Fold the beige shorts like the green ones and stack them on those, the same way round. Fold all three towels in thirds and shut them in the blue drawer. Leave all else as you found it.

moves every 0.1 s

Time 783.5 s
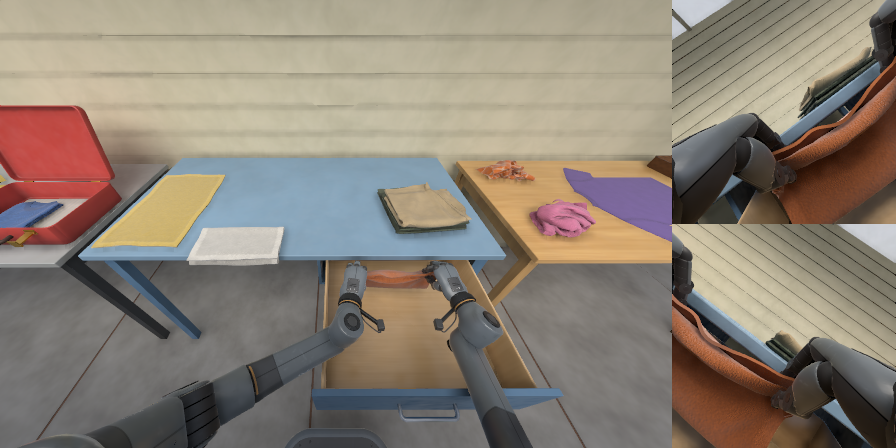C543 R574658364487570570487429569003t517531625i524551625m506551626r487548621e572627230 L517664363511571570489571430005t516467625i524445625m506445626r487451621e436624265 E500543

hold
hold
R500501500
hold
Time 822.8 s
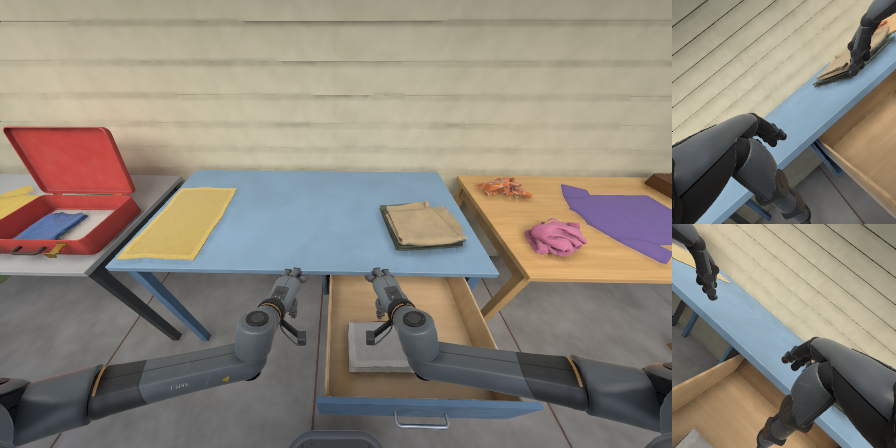C543 R526654340493593537483462591096t517490623i529603624m506603625r482603621e613591265 L468656339506593537484537409094t517509623i529399625m506397625r482397621e384595260 E500543

R498500500 B500500535
L499500499 B500500540
R500500500500499500500 L499500499 B500500546
R500499500 B500500552
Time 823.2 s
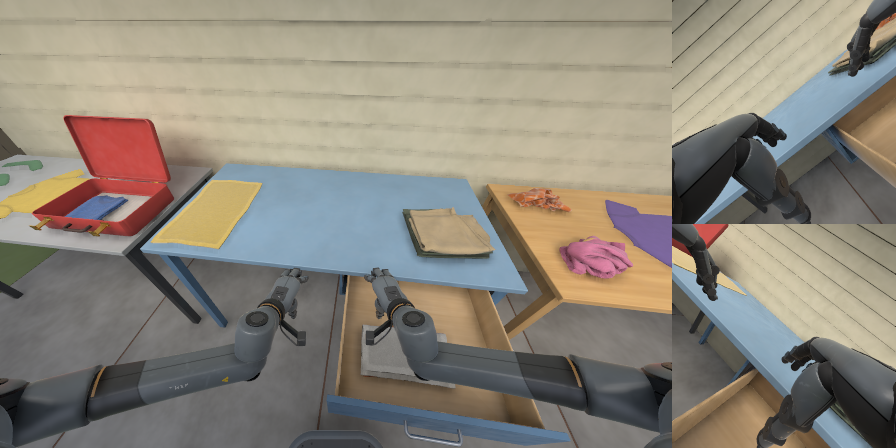C543 R526654340493593537483463591096t517490623i529603624m506603625r482603621e613591265 L468656339506593537484537409094t517509623i529399625m506397625r482397621e384595259 E500543

L499500500 B500500558
L499500500500499500500 B500500563
R499500500 B500500567
B500500572
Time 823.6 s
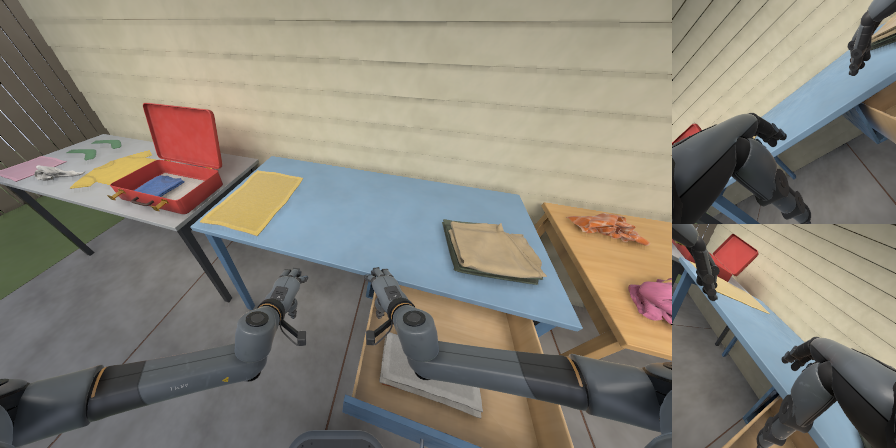C543 R526653340493593537483463591096t517490623i529603624m506603625r482603621e613591265 L468656339506593537485537408094t517509623i529399625m506397625r482397621e384595259 E500543

B500500575
B500500579
B500500582
L499500500 B500500583
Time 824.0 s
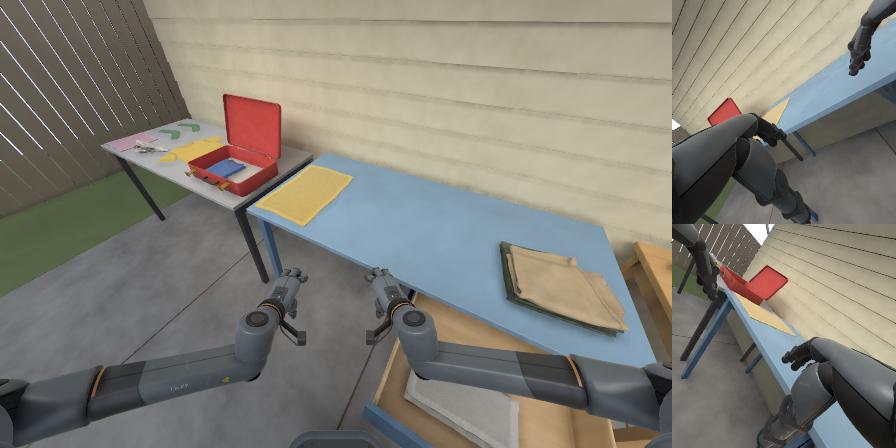C543 R526654340493593537483463591096t517490623i529603624m506603625r482603621e613591265 L468656339505593537485537408094t517509623i529399625m506397625r482397621e384595259 E500543

B501500584
B501500585
R500500500 B500500586
B500500586
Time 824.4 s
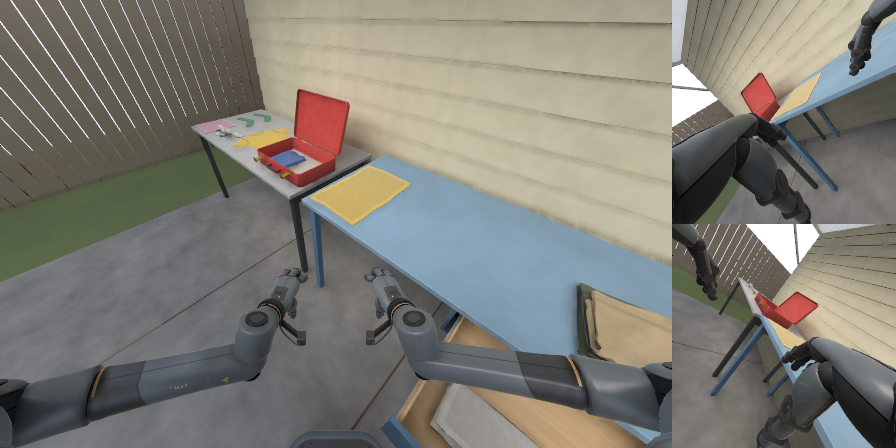C543 R526654340493593537483463591096t517490623i529603624m506603625r482603621e613591265 L468656339506593537485537408094t517509623i529399625m506397625r482397621e384595259 E500543

B500500585
B500500583
B500500580
B500500577
